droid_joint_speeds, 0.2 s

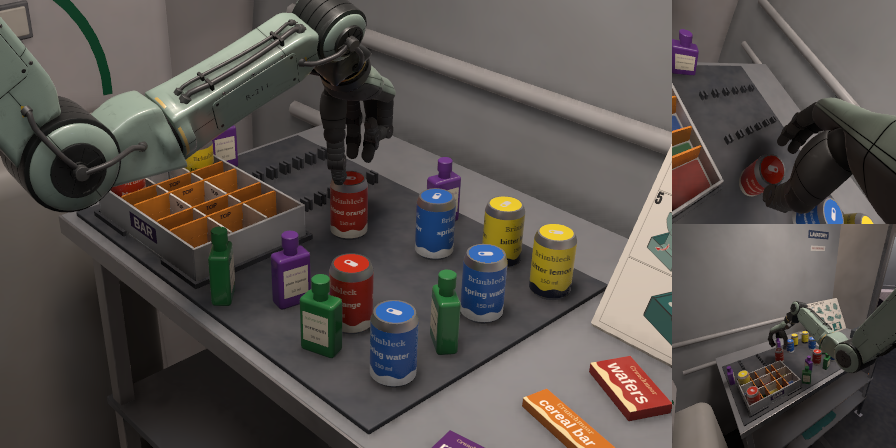R joints 31 21 88 19 -78 -32, 646 -244 985, -1 0 -100, 100 4 -1, 60, tips 19 16 149, 31 96 150, 8 96 150, -13 48 79. Torso joints 790. Camera -464 -716 1556, 80 36 -49, 40 -91 -1

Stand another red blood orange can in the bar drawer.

[0.00, -0.06, -0.23, 0.02, 0.28, -0.08, 0.49, 0.000, 0.008, 0.000, 0.000, -0.008, 0.000, 0.000, -0.005, 0.000, 0.000, 0.000, 0.000, 0.000]
